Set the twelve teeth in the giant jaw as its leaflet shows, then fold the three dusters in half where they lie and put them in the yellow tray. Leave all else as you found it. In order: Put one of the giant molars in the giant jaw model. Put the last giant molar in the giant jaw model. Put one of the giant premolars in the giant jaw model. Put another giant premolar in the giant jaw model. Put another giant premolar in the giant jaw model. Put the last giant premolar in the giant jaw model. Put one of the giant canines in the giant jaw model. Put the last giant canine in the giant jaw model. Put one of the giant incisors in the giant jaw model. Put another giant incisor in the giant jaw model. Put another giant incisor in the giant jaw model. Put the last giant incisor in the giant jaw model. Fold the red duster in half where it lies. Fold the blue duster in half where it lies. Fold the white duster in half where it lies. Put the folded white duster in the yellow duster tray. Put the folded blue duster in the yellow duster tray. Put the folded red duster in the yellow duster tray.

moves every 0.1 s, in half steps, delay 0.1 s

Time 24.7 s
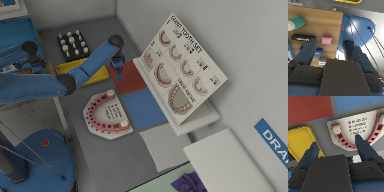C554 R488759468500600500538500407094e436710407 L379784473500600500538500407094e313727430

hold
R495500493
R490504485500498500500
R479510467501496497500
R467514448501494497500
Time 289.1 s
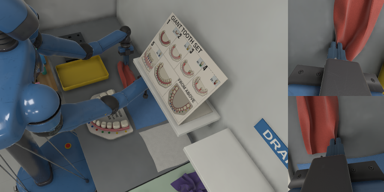C554 R521811491476586544592505539003e483744407 L502812536509594467408495461003e441751500

L505506502
R507504502 L505504502
L505504502
R507504502 L505504502
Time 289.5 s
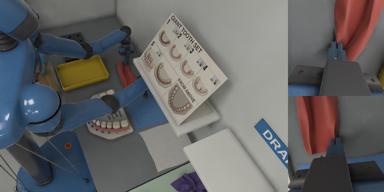C554 R522811491476586544592505539003e484743407 L502812537509594467408495461003e441750500

L505504502
R506504500 L505504502
R507504502 L505504502501502497500
L507504502
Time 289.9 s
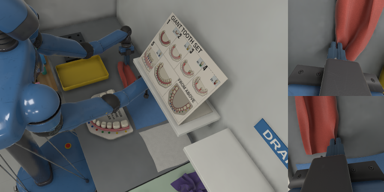C554 R522811491476586544592505539003e485742407 L503812537509594467408495461003e442750500

L505504502
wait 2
R504502500
L503500501500500500540
R504504500 L503494501501500497500
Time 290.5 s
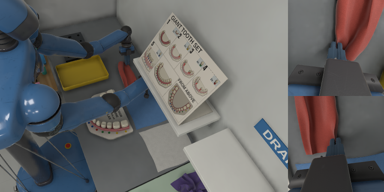C554 R523811491476586544592505539003e485741408 L503812537509594467408495462003e442749500

L504490500502500495500
L507490502504500494500
L510488503502500495500
L510486503
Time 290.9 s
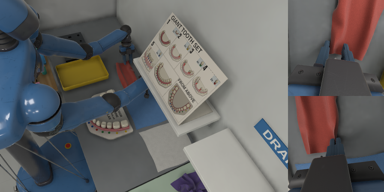C554 R523811491476586544592506539003e485741408 L505810537513594469408499462040e441751499

L508482505501500497500
L505480502502500495500
L500482500503500492500
L497484499503500492500
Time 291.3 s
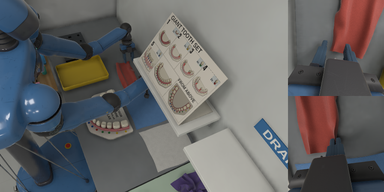C554 R523811491476586544592506539003e485741408 L506805538516594470408503462043e441751499

L497488499502500493500
hold
hold
hold
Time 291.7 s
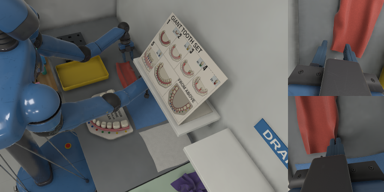C554 R523811491476586544592505539003e485741408 L505803537520594471408507462043e438754498

hold
hold
L503500501
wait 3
L503504501499500503488
